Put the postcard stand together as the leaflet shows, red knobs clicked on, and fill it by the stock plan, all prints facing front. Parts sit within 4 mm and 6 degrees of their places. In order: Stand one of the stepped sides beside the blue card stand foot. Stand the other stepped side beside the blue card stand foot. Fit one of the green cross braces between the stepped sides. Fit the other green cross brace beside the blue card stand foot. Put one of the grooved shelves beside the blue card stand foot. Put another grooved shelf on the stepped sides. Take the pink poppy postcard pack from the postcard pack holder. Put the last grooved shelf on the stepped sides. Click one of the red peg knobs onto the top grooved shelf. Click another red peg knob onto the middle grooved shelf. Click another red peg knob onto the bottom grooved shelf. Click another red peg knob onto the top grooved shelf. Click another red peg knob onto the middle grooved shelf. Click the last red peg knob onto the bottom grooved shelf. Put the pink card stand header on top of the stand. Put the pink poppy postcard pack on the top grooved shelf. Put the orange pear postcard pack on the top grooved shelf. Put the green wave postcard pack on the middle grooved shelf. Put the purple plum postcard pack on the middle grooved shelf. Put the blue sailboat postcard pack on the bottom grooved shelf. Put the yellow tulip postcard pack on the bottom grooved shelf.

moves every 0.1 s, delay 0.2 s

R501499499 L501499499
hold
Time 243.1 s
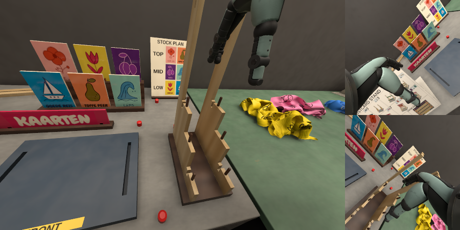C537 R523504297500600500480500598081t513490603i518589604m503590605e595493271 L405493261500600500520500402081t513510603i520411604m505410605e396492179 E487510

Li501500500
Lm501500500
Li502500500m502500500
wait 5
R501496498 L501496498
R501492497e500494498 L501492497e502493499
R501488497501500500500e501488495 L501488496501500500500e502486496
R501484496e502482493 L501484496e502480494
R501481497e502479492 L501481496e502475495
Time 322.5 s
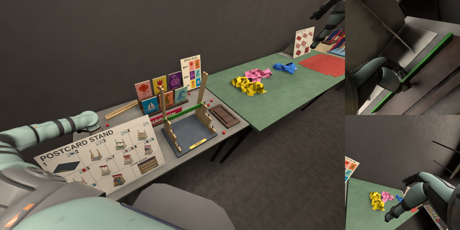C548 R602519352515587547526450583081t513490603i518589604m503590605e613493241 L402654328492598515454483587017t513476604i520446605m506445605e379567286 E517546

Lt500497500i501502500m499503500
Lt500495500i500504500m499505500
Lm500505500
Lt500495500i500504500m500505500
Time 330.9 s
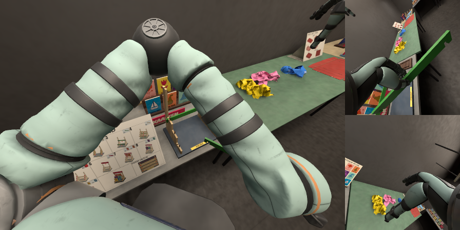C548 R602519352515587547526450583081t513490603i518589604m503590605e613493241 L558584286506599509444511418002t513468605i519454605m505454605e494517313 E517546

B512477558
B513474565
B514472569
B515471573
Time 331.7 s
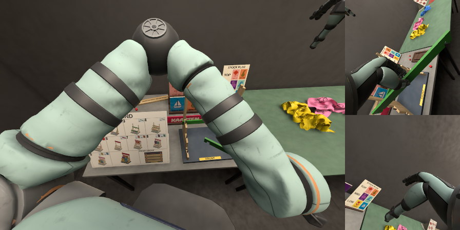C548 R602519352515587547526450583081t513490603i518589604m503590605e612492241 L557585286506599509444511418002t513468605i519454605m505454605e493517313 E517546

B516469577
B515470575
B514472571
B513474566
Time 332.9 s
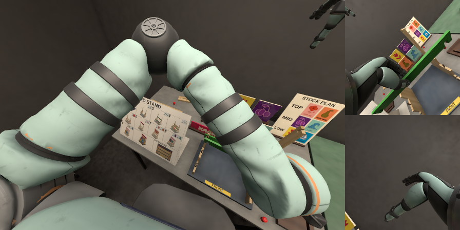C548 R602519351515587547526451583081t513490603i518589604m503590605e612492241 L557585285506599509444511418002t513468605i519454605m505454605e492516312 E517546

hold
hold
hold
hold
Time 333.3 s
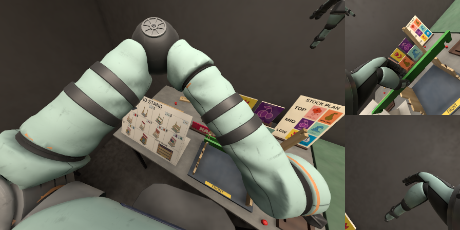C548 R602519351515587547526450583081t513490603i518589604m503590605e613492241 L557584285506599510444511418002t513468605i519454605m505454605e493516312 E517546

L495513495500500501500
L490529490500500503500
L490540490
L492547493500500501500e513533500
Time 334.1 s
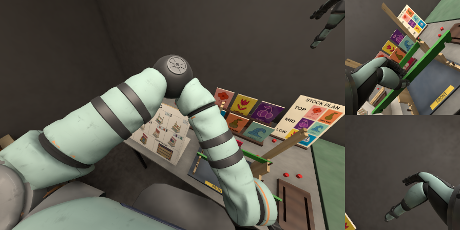C548 R602519352515587547526450583081t513490603i518589604m503590605e613492241 L554614283503599510444510418002t513468605i519454605m505454605e501535311 E517546

L503536508500498497500t502491497e486557506
L502525506e488541503
L501512503e493522501
L499503501
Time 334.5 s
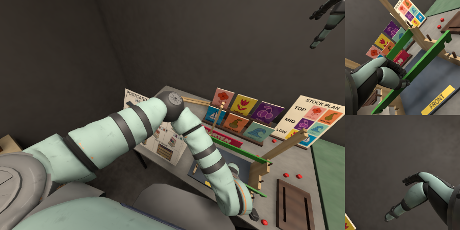C548 R602519352515587547526450583081t513490603i518589604m503590605e613492240 L556631287505599510446511417002t513468604i519454605m505454605e496559313 E517546

hold
hold
hold
hold
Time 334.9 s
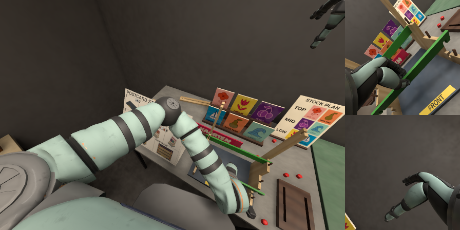C548 R602519352515587547526450583081t513490603i518589604m503590605e613492241 L556632287506599510446511417002t513468604i519454605m505454605e495561313 E517546

hold
hold
L499498500
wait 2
Lt500492497i500504498
hold
L499503500500499500500e498507499
L500511501499499502500e495519498
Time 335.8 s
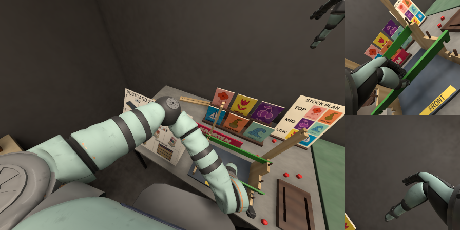C548 R602519352515587547526450583081t513490603i518589604m503590605e613492241 L557632287506599510446511417002t513468604i520453605m505454605e495560314 E517546

L501516502499500503500e492525497
L501516502499500503500e492526496
L500512501499499502500e492522497
L499506500e493516498
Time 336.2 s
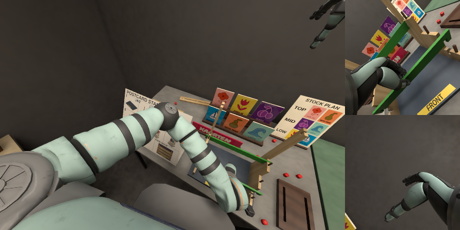C548 R602519352515587547526450583081t513490603i518589604m503590605e613492241 L557638288502600509446508416002t513468604i520454605m505454605e492570312 E517546

L499501499e494511499
L497500497e495509498
L496500495e495510498
L496499495e495510498
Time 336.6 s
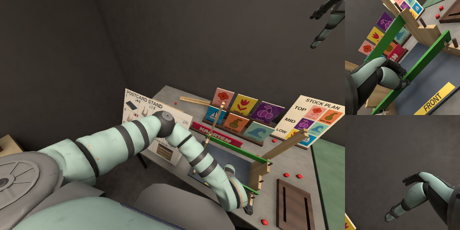C548 R602519352515587547526450583081t513490603i518589604m503590605e613492241 L557641288500600508447507416002t513468604i520454605m505454605e490576311 E517546

L498500497498500500500e495509499
L500500501495500502500e494506501
L501501503494500504500
R498498499 L501502502494500503500
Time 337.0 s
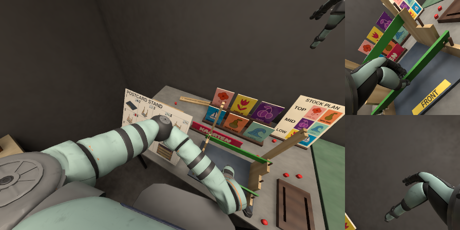C548 R602519352515587547526450583081t513490603i518589604m503590605e613492241 L556641287500600505447505416002t513468604i520454605m505454605e488580311 E517546

L500501501
L499500500499500500500
hold
L499498500
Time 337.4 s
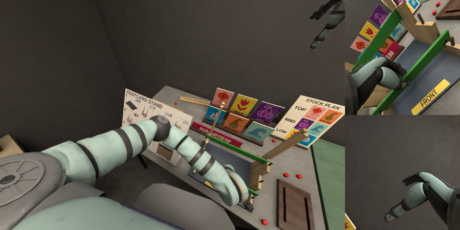C548 R602519352515587547526450583081t513490603i518589604m503590605e613492241 L557643288496600499447497415002t513468604i520454605m505454605e487580311 E517546

hold
L499501499501500500500e499505497
L499505499504500500500e500511493
L500505498505499499500e500512492
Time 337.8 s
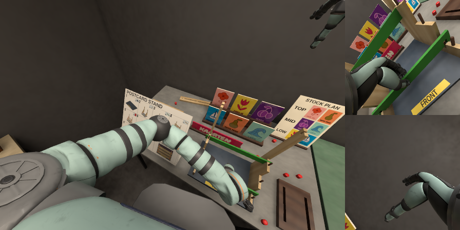C548 R602519352515587547526450583081t513490603i518589604m503590605e613492241 L557643288496600499447497415002t513468604i520454605m505454605e487581311 E517546

L502502498e500510493
L503500498e499508494
L503500498e499508494
L502500498t502491497i499503499m500503499e498508495
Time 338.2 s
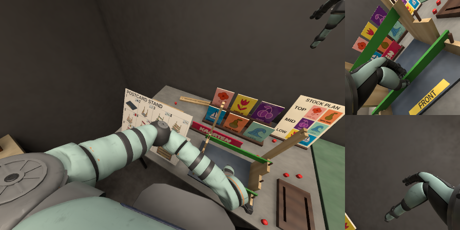C548 R602519352515587547526450583081t513490603i518589604m503590605e613492241 L558645288496600503447501415002t513469604i520454604m505455605e487585308 E517546

L499501499e495508497
L498501501e495507498
L497502501
L497504501
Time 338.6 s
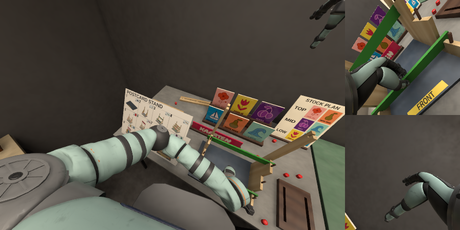C548 R602519352515587547526450583081t513490603i518589604m503590605e613493241 L558646287496600503447501415002t512469604i520454604m506454605e485589306 E517546

L498506500e497505497
L499505500e496508495
L499502500e496508496
L499500500e497506497
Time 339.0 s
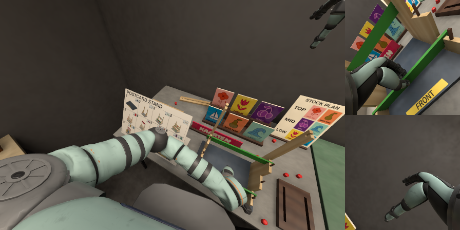C548 R602519352515587547526450583081t513490603i518589604m503590605e613492241 L557648288496600503447501415002t513469604i520454604m506455605e484591305 E517546

L499500500
hold
hold
hold
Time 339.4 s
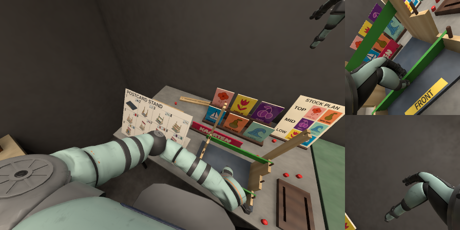C548 R602519352515587547526450583081t513490603i518589604m503590605e613492241 L558649288496600503447501415002t513469604i520454604m506455605e483593304 E517546

hold
hold
hold
Ri501500500 Lt503490497
Rm501500500
Ri502500500m502500500
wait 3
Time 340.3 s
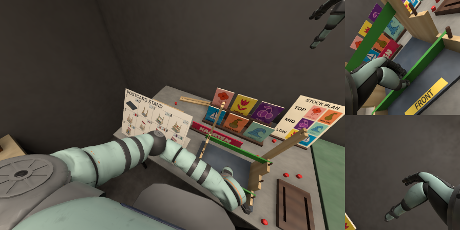C548 R602519352515587547526450583081t513490603i520589604m505590605e613493241 L558649288496600503447501415003t513470604i520454605m506454605e483593304 E517546

hold
Lt503491497
Lt501496499i500501500m500501499
Lt500501500i500499500m500499500
Lt500501500
Lt500502500i500498500m500498500
Lt500502500i500497500m500497500
Lt500503500i500495500m500496500
Lt500505499i500495500m500492500
Lt500503500i500495501m500494500
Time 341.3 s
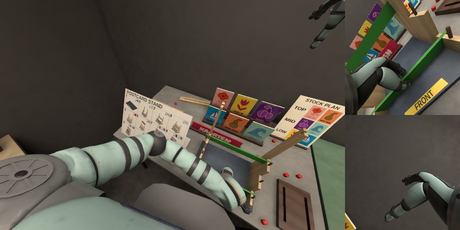C548 R602519352515587547526450583081t513490603i520589604m505590605e613492241 L558649288496600503447501415009t513473605i520451604m506451605e483593304 E517546

hold
L499498499
L499489499i500499500
L500477499
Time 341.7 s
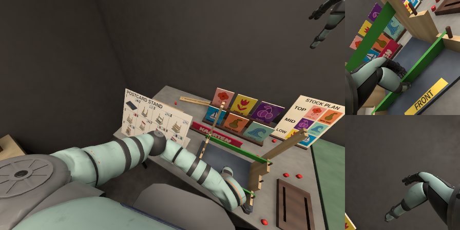C548 R602519352515587547526450583081t513490603i520589604m505590605e613492241 L558649288497600503447501415017t513476605i520446605m506446605e483593304 E517546

L498471500499501499500
L496469501498503498500
L487467508498504498500e486489519
L476464516498504497500e474486527
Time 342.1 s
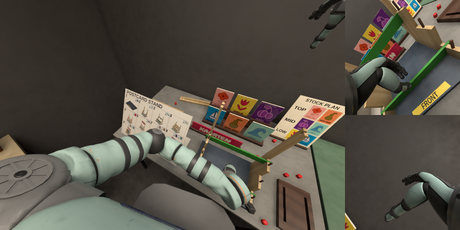C548 R602519352515587547526450583081t513490603i520589604m505590605e613492241 L557638288498600501446500416018t513476605i520446605m506446605e481591307 E517546

L469464521498504497500e466485529
L467466524498504497500
L466467525499503498500
L466468525500502498500
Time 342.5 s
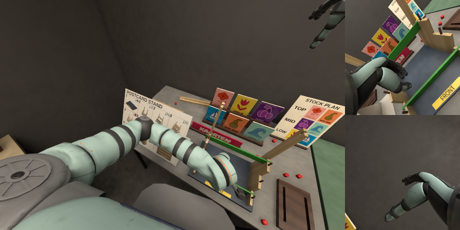C548 R602519352515587547526450583081t513490603i520589604m505590605e613492241 L546622297503600498440500420018t513476605i520446605m506446605e467585319 E517546

L466469526
L465470526500500499500
L465470526501500499500
L465470527501501499500
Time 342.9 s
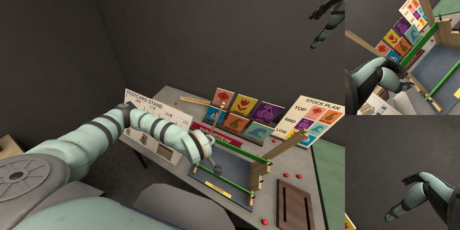C548 R602519351515587547526450583081t513490603i520589604m505590605e613493240 L531609308506600498439502421018t513476605i520446605m506446605e449576327 E517546

L465470527501500499500
L465470526501500499500
L465470526502500499500
L465470525502499499500
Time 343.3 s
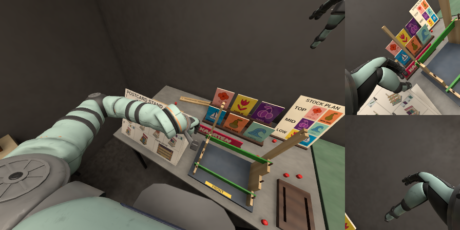C548 R602519351515587547526450583081t513490603i520589604m505590605e613492240 L516596320509600499438505422018t513476605i520446605m506446605e429566328 E517546

L465470525502499499500
L465470525
L465470524502499499500
L466469524503499499500
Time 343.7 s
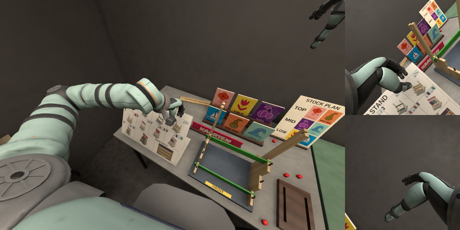C548 R602519351515587547526450583081t513490603i520589604m505590605e613493240 L501583332510599502439508421018t513476605i520446605m506446605e409555323 E517546

L465469523503499500500
L465470523503498500500
L465469523503498499500
L465469522503498499500
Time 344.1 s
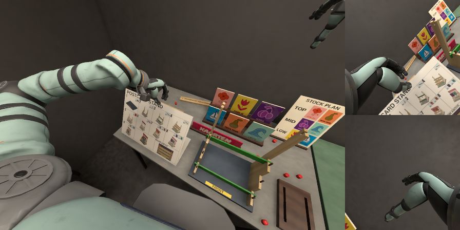C548 R602519352515587547526450583081t513490603i520589604m505590605e613493240 L486569344512599506440512421018t513476605i520446605m506446605e394544312 E517546

L464470521503498500500e481485476
L464471521504498500500
L464473521505497499500
L464476520506496499500
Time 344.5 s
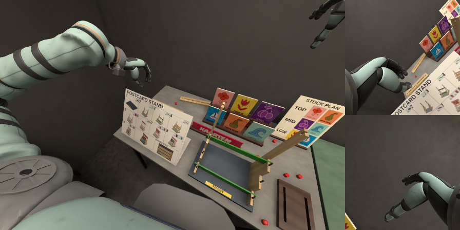C548 R602519352515587547526450583081t513490603i520589604m505590605e613493240 L470556354513599511443517420018t513476605i520446605m506446605e385536301 E517546

L471486515507496500500
L481498508507496501500
L490503503505497501500
hold
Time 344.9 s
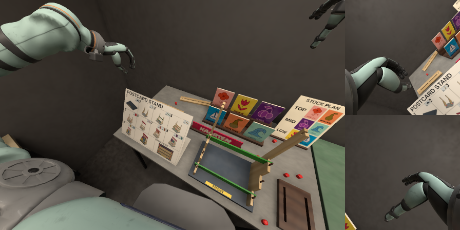C548 R602519352515587547526450583081t513490603i520589604m505590605e614492241 L457550362513597522447525419018t513476605i520446605m506446605e381529290 E517546

hold
hold
hold
hold
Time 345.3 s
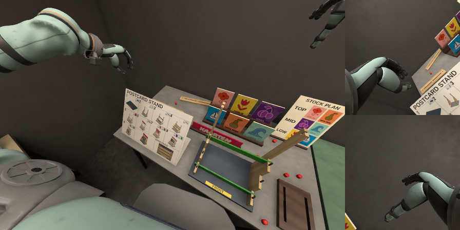C548 R602519352515587547526450583081t513490603i520589604m505590605e613492241 L456551362512597523448526419018t513476605i520446605m506446605e380528289 E517546

L501499497
hold
hold
hold
B501505507
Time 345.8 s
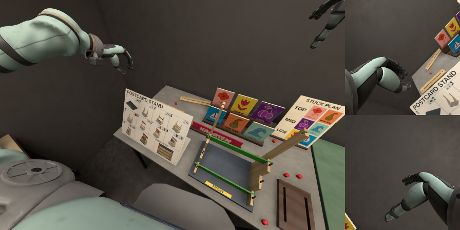C548 R602519352515587547526450583081t513490603i520589604m505590605e613492241 L456551362512596523448526419018t513476605i520446605m506446605e380528289 E517546

B503517521
B506531538
B507542552
B508548559
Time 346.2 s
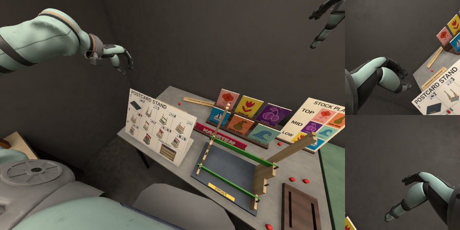C548 R602520352514587548527450583081t513490603i520589604m505590605e609492243 L456550362511596524448526419018t513476605i520446605m506446605e377528291 E517546

B508549559
B507543552
L505495492501500500500 B505532539
B503517522
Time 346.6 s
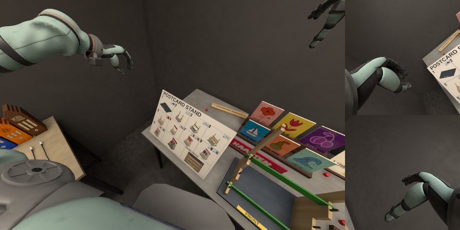C549 R602519351516587546526451583081t513490603i520589604m505590605e616492238 L457552361513597523448526418018t513476605i520446605m506446605e383527286 E517546

B502507511
B506511517
B513524534
B518535550
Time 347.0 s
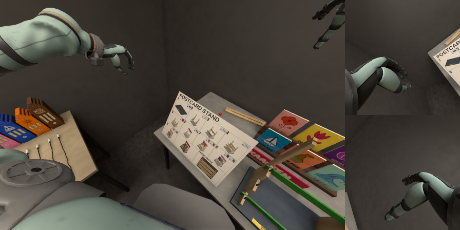C548 R603519351515587548527450582081t513490603i520589604m505590605e613493242 L457550361512596524448527419018t513476605i520446605m506446605e379528292 E517546

B521542558
B522544559
B520539553
B514529541
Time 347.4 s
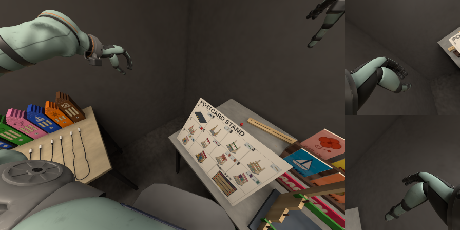C549 R601519352516587547526451583081t513490603i520589604m505590605e613492240 L456552362513597523449526418018t513476605i520446605m506446605e381527287 E517546

B508516524
hold
hold
hold
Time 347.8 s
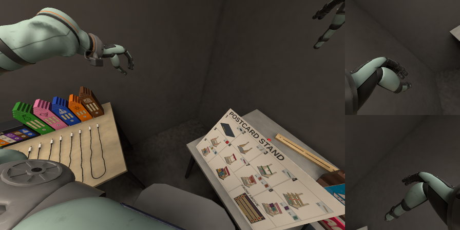C549 R604518350516587547526450583081t513490603i520589604m505590605e617493238 L458551360513596524448527419018t513476605i520446605m506446605e383527288 E517546

hold
hold
hold
hold
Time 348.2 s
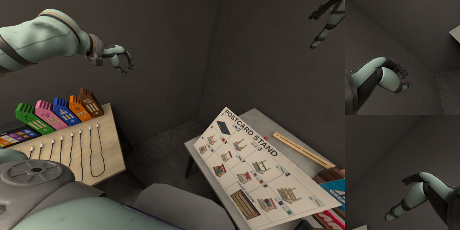C548 R602519352515587547526451583081t513490603i520589604m505590605e613493241 L456551362512596523448526419018t513476605i520446605m506446605e380528289 E517546

hold
hold
hold
R500501500e502505503 L500501500
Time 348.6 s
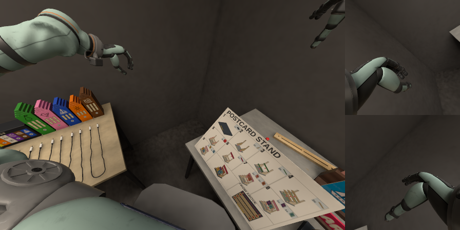C548 R602519351515587547526450583081t513490603i520589604m505590605e614493241 L457551362512596524448527419018t513476605i520446605m506446605e381527289 E517546

R498508502e510521506 L499508501e501506501
R499516501e515537509 L499516501e501510500
R501522500500500500500e516544509 L500522500e501512498
R502525499e515545510 L501525499e502511496
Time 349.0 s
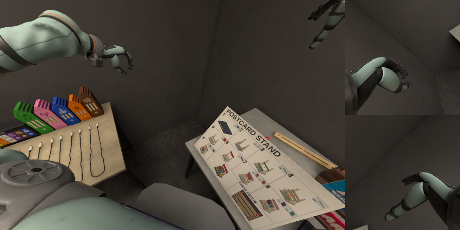C549 R602520351515587547526451583081t513490603i520589604m505590605e617498242 L456552361512596524448526419018t513476605i520446605m506446605e381526288 E517546

R502522498e512541509 L501521498500500500500e503508496
R501519498e510537508 L500518497e504505495
R499516498e508533508 L499516497e505502494
R499514497e508534508 L499515497e507499493
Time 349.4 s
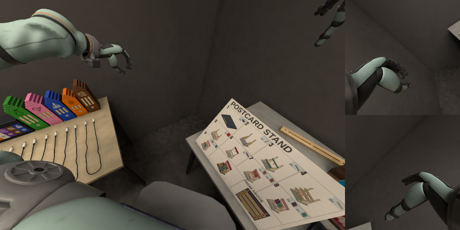C551 R601521348515587547526451583081t513490603i520589604m505590605e621506241 L455553357512597523449526418018t513476605i520446605m506446605e380519281 E517546

R499510497e507534509 L499510498e509497491
R500502497e505525508 L499502498e507496492
Re503512505 L500498497
hold
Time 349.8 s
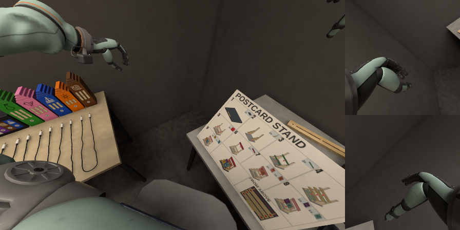C552 R599517343515587547526451583081t513490603i520589604m505590605e623511241 L454549353512596523449526418018t513476605i520446605m506446605e382509273 E517546

hold
hold
E499500
E485498
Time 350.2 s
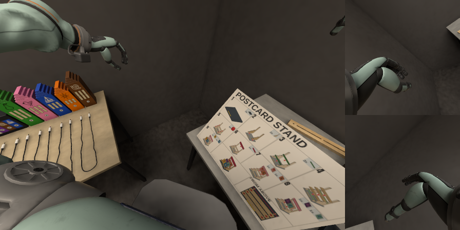C552 R599517344515587547526450583081t513490603i520589604m505590605e624512242 L454549353512596524449526418018t513476605i520446605m506446605e382509274 E517546

E458493
R500499498 E425487
E395482
E377479
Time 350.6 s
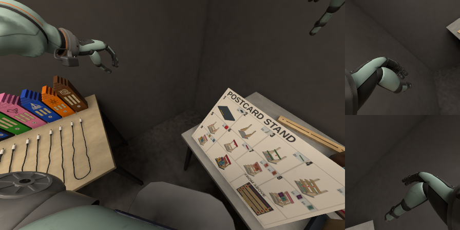C551 R582518357508587549513451586081t513490603i520589604m505590605e621512259 L436550344509596525461526412018t513476605i520446605m506446605e378509255 E509545

E373478
E384480
E410485
E446491
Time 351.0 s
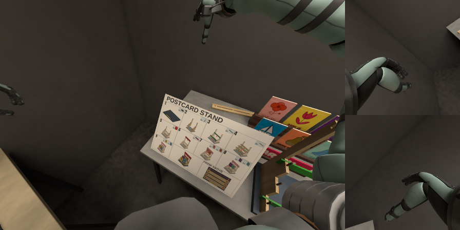C545 R508519379482587546468451581081t513490603i520589604m505590605e591513315 L389551295495596526511526404018t513476605i520446605m506446605e383511188 E478540

hold
hold
hold
hold
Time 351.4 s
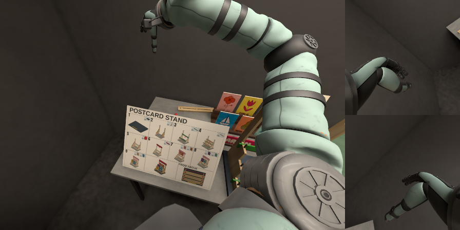C543 R481520377474587542454451574081t513490603i520589604m505590605e574514330 L379552273490596524529526408018t513476605i520446605m506446605e393512167 E467538

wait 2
R502504501497503498500t500502501i500495501m500497500
R504512503494506495500t500508501i500489501m500492500
R506526507494507494500t500512501i500487501m500488500
R509540512494507494500t500512501i500495500m500488500
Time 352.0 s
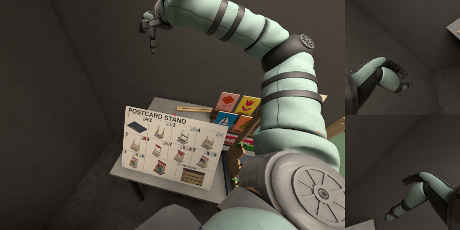C543 R481522378477589540455454577081t513490604i520586605m505588605e572514331 L379552272490596524529526408018t513476605i520446605m506446605e394512166 E467538

R512544516494507494500i500496500m500495500
R514544518495506495500t500502500i500501500m500501500 L501498499
R516543520496506495500t500507500i500492500m500494499
R517542521496506496500t500496499i500499500m500497500
